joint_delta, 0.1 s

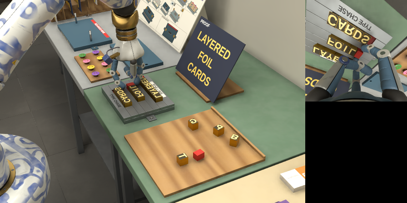R joints 8 49 25 80 -25 59 -41, 596 63 31, -4 -5 -100, 43 90 -6, 36, tips 0 28 102, 21 11 148, -22 12 146. Torso joints 539. Base. Camera -186 -734 689, 62 56 -54, 65 -76 -4

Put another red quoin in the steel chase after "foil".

R498506499491500508498498t500500500i499500500m502496502
